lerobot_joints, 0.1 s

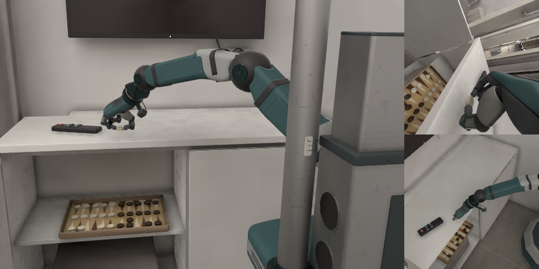R joints -41 43 61 29 -46, 643 489 759, 51 -13 -85, 24 97 0, 13, tips 17 25 106, 18 63 107, 6 44 67. Torso joints 285. Camera -657 448 1091, 95 -17 -26, -17 -98 1
{"j1.pos": -41.1, "j2.pos": 43.0, "j3.pos": 60.6, "j4.pos": 29.1, "j5.pos": -45.8, "grip.pos": 14, "thumb_x.pos": 17.1, "thumb_y.pos": 25.3, "thumb_z.pos": 106.1, "index_x.pos": 18.3, "index_y.pos": 62.9, "index_z.pos": 107.2, "middle_x.pos": 6.3, "middle_y.pos": 44.0, "middle_z.pos": 66.7, "t1.pos": 285.1}

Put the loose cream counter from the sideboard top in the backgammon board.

{"j1.pos": -41.1, "j2.pos": 42.9, "j3.pos": 60.7, "j4.pos": 29.0, "j5.pos": -45.8, "grip.pos": 11, "thumb_x.pos": 17.1, "thumb_y.pos": 27.4, "thumb_z.pos": 106.0, "index_x.pos": 18.7, "index_y.pos": 60.9, "index_z.pos": 106.3, "middle_x.pos": 6.3, "middle_y.pos": 43.9, "middle_z.pos": 67.1, "t1.pos": 285.1}
